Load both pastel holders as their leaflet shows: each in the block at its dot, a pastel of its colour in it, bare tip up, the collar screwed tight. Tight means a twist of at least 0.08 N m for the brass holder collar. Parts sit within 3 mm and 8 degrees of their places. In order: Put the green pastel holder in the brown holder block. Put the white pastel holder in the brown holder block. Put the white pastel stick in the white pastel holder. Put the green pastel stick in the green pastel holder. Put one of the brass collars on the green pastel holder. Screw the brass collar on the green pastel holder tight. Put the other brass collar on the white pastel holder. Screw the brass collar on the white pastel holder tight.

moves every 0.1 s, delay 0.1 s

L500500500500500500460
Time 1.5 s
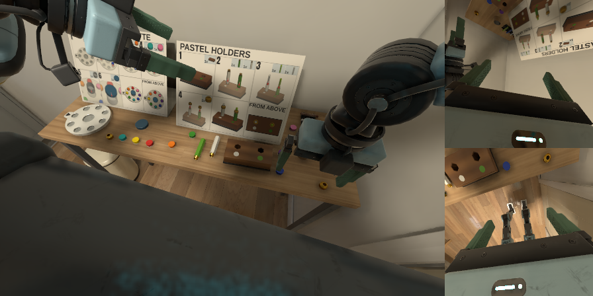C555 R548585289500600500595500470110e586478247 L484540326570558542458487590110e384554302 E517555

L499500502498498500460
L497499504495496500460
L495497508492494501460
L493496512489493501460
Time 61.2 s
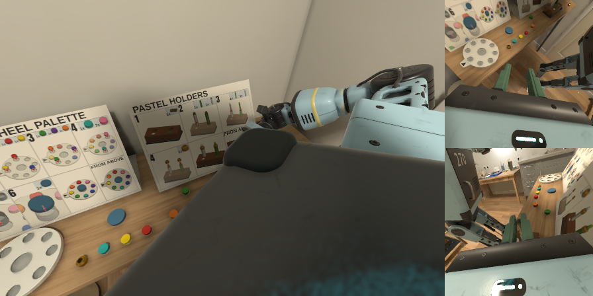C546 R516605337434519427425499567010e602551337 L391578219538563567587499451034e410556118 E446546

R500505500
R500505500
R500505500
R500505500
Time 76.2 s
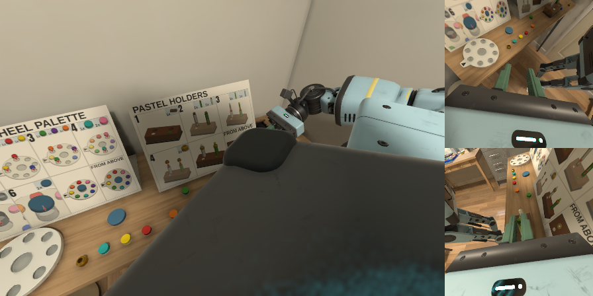C546 R530597345421544457452500588010e621549313 L391579219538563567587499452034e410556118 E446546

R504502502497500506500
R503503502497500505500
R503504502497500505500
R504504501497500505500
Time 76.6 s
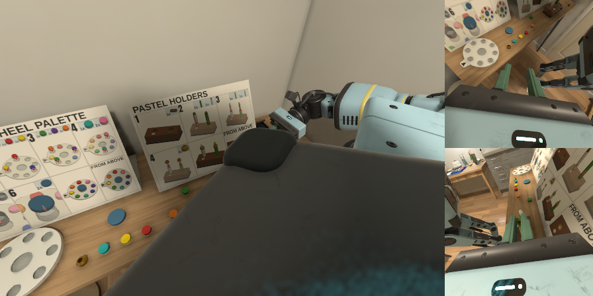C546 R532597346417534455452500588010e621552313 L391579219538563567587499452034e410556118 E446546

R503505501497500504500
R503505501498500504500
R502504501498500503500
R502504501498500502500
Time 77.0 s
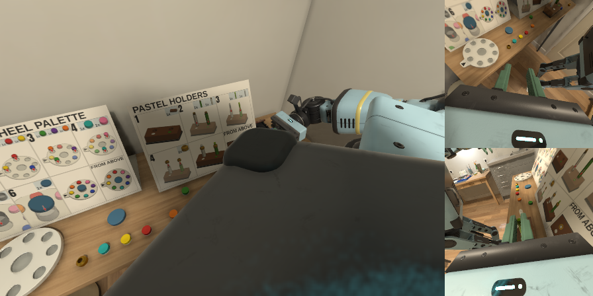C546 R533599347415526454452500588010e620554314 L391579219538563567587499452034e410556118 E446546

R501505500e500506499
R500506500e500505499
R500505500500500500500
R500505500
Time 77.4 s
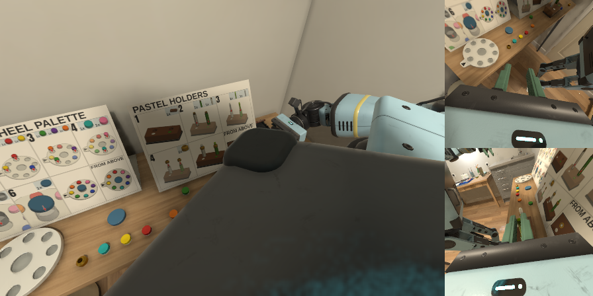C546 R534601347414523454452500588010e620556314 L391579219538563567587499451034e410556118 E446546

R500505500
R500505500
R500505500
R500505499
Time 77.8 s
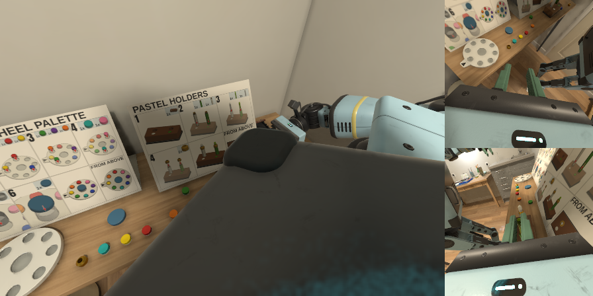C546 R534603347414523454452500588010e619556315 L391578219538563567587499451034e410556118 E446546

R500505499
R501505500
R501505500
R500505500
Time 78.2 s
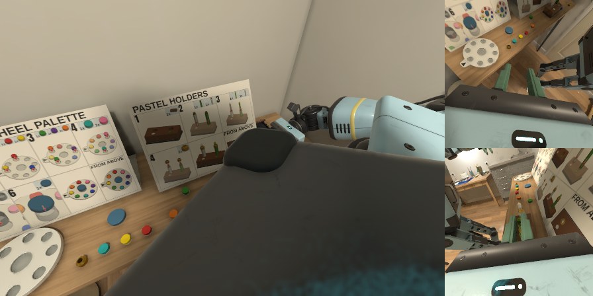C546 R534605347414523454453500588010e619556316 L391578219538563567587499452034e410556118 E446546

R500505500
R500505500
R500505499
R500505499
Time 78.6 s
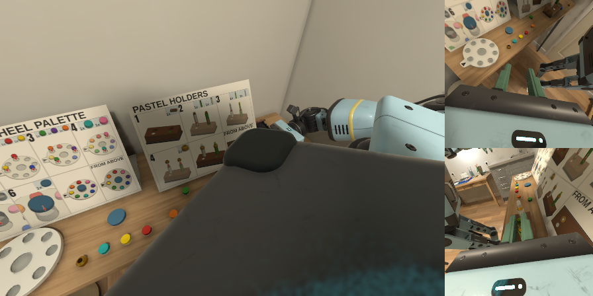C546 R534607347414523454453500588010e618557316 L391578219538563567587499451034e410556118 E446546

hold
R500500500
hold
hold
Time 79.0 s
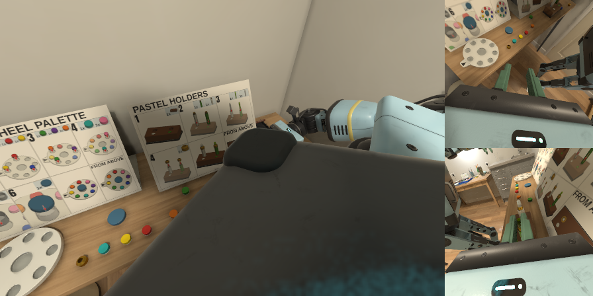C546 R534607347414522454453500588010e618557317 L391579219538563567587499452034e410556118 E446546

hold
hold
hold
R501500500500500500515
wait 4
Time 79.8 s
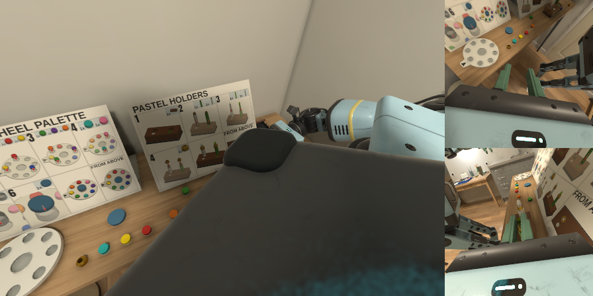C546 R534607347414522454453500588010e618556316 L391578219538563567587499451034e410556118 E446546

hold
hold
hold
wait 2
R503490502502499499500
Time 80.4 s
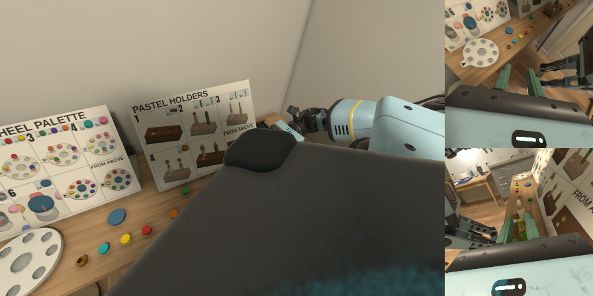C546 R534607347414522454453500588025e618556316 L391578219538563567587499452034e410556118 E446546

R507481504504499499500
R509484504508498498500
R510491503512497496500
R512496502515496496500e506496489
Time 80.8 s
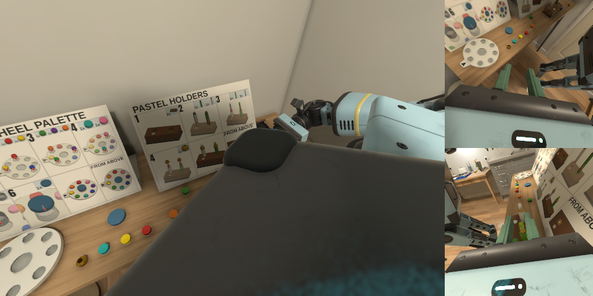C546 R536602348415527454451495587025e620554314 L391578219538563567587499451034e410556118 E446546

R513498502517495496512e506497488
R514499502517494495500e505496490
R516500502516494494500
R518500503516493495500
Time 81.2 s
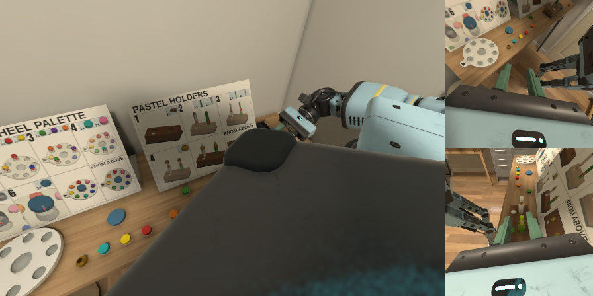C546 R542601349421544457444478580036e622552309 L391578219538563567587499451034e410556118 E446546

R519501503516492495500
R519501503516492494500
R520502503515492494500e504497490
R522503503515491494500e503499491
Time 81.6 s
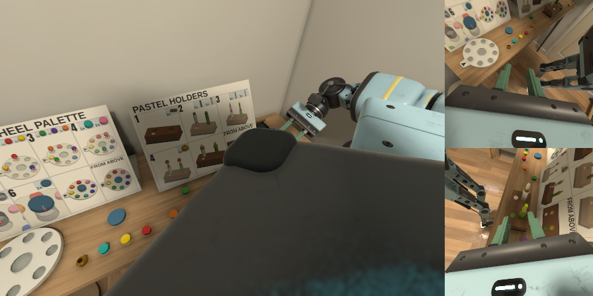C546 R550601350430561462434465566037e624549305 L391579219538563567587499452034e410556118 E446546

R523504503514490494500e503497491
R523505503514490493500e503496491
R523506503514490493500
R523507503513489493500
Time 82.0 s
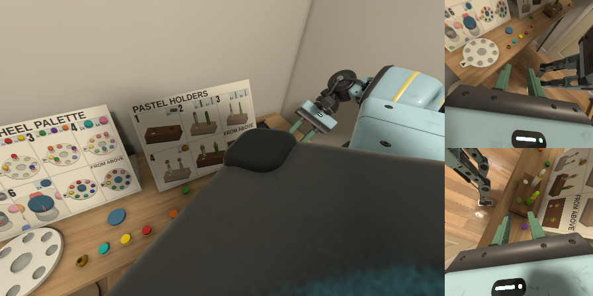C546 R560603351442575468422459547037e626548301 L391578219538563567587499451034e410556118 E446546

R523507504512489493500
R523508504512489492500
R523510503512488492500
R522511503511487492500e502500493
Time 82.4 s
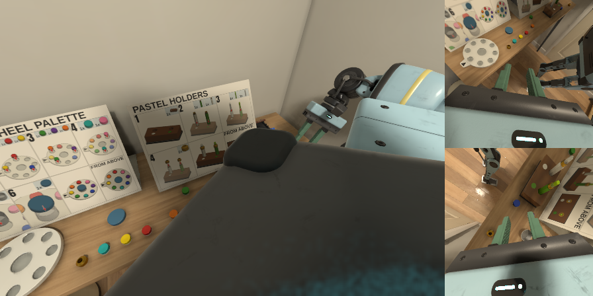C546 R570606353455586475412461526037e627545297 L391578219538563567587499452034e410556118 E446546

R522512503511488492500
R520513503510488491500
R520514503510487491500
R519516503509486491500
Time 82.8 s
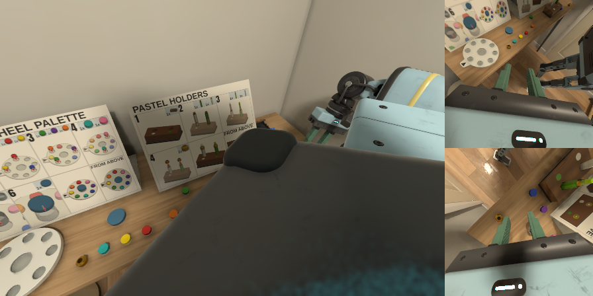C546 R579611354468593483405468505037e627544294 L391578219538563567587499451034e410556118 E446546

R518517503509487490500
R516519503508487490500e501500498
R513519502508487490500e500502499
R510518502507488491500
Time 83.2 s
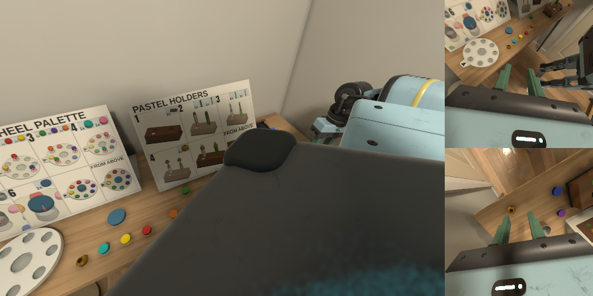C546 R587620355487599492403485480037e628544293 L391578219538563567587499451034e410556118 E446546

R508516502505490492500
R505515502503493495500
R502515500502496497500
R501509500
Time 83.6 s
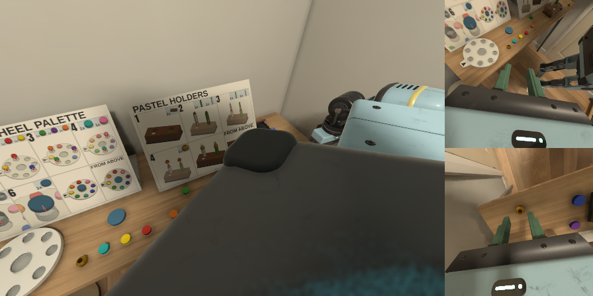C546 R591627356499600499406498465037e627543294 L391578219538563567587499451034e410556118 E446546

hold
hold
hold
R498506500
R497512501
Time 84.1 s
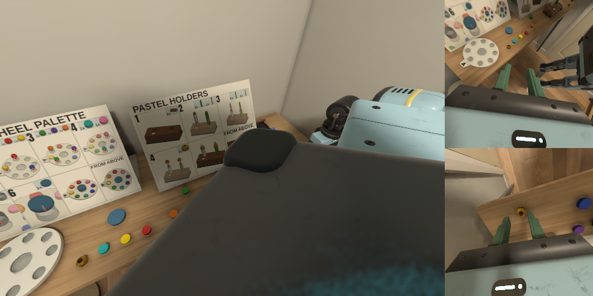C546 R591629356500600500407500463037e627543295 L391578219538563567587499451034e410556118 E446546

R497516501e499508507
R497516501e499508506
R498514501e499506505
R500510500
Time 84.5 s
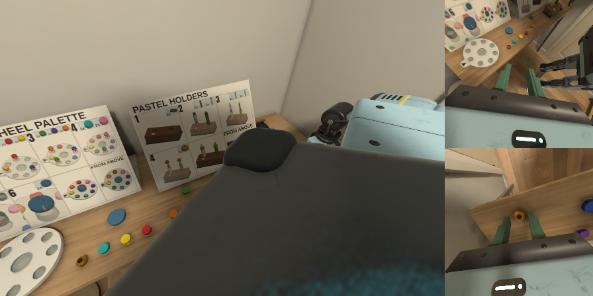C546 R590636357500600500407500464037e626546298 L391578219538563568587499452034e410556118 E446546

R500505500
hold
hold
R500500500500499500463
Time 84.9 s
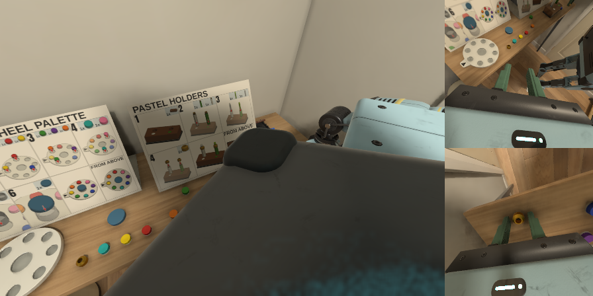C546 R589639357500600500407500464037e626547299 L391579219538563567587499451034e410556118 E446546

hold
R500500500500500500500
hold
hold
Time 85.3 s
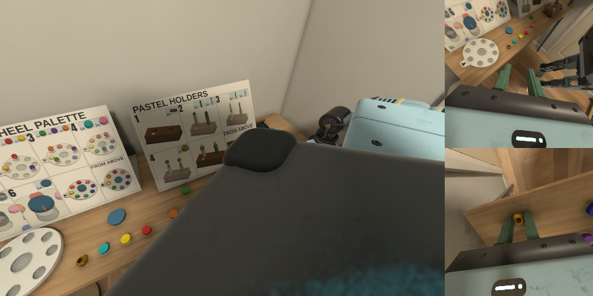C546 R589639357500600500407500463023e626547299 L391579219538563567587499451034e410556118 E446546

hold
R500488500500499500500
R500476500500498500500
R500469497499493498500e502489491
R498467495499488496500e501488493
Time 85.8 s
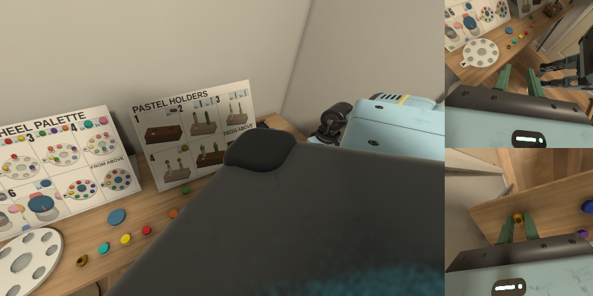C546 R590633357500600500408500462023e627545297 L391578219538563567587499452034e410556118 E446546

R497465495498485495500e500486495
R496465494497483494500e499485498
R494466493497483494500e498486501
R491467493496483494500e498487503
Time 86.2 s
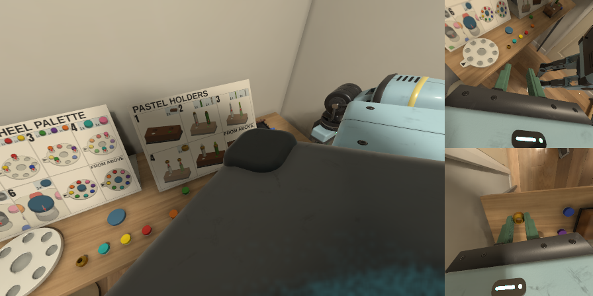C546 R589618354507600499418505443023e627539295 L391578219538563567587499451034e410556118 E446546

R487469493495483495500
R484471494495483496500
R480472494494484496500
R476473495493484497500e492497522
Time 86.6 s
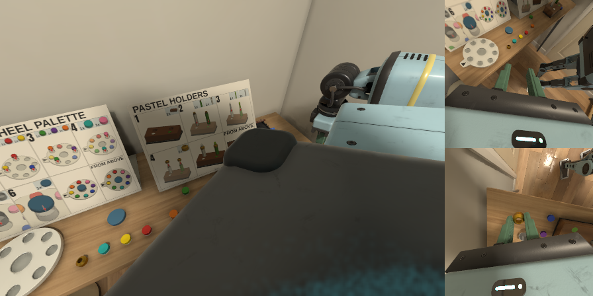C546 R584604351516599496437507423023e625533297 L391578219538563567587499451034e410556118 E446546

R471475495492484498500e491501526
R467478496491484500500e488503530
R465482497492484502500e486501531
R463486497493484503500e484496530
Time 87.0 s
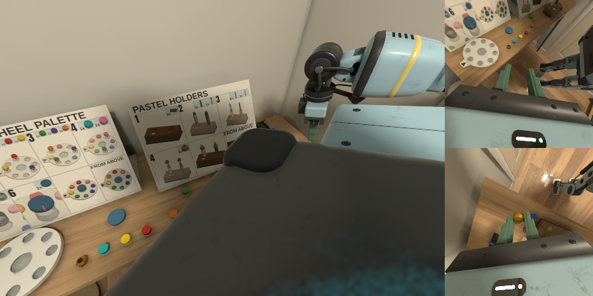C546 R571593349520597489458499409023e621533308 L391578219538563567587499452034e410556118 E446546

R463491497494484504500e484498528
R464496498495483506500e484506526
R467500499497483507500e487510522
R470504499498484507500
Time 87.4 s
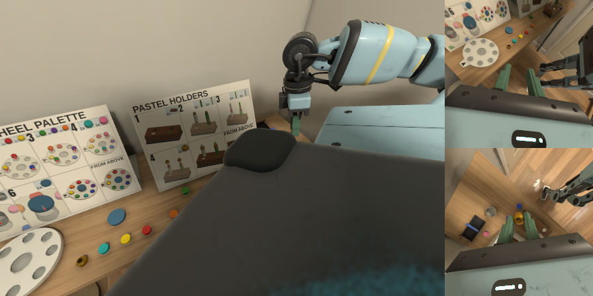C546 R556588348518597486483489402023e615533321 L391578219538563567587499451034e410556118 E446546

R474508499500484507500
R477511499502483507500
R479513499503483507500
R482514499503484507500
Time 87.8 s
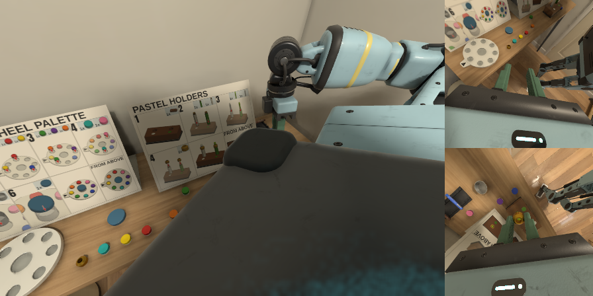C546 R544591347511599489509488401023e610537327 L391579219538563567587499452034e410556118 E446546

R485516500504484506500
R487517500505484506500
R489516499504485505500
R493514500503487504500
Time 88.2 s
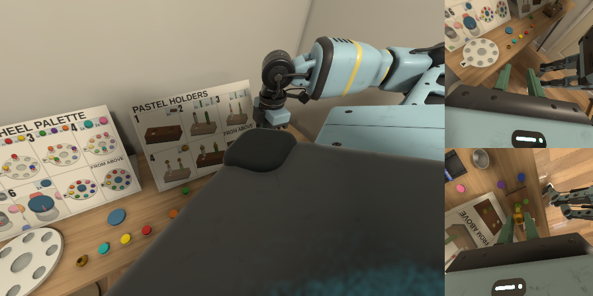C546 R537597347505600496531495405023e609538329 L391579219538563567587499451034e410556118 E446546

R496514500502491502500
R499513500501495501500
R500508500
hold
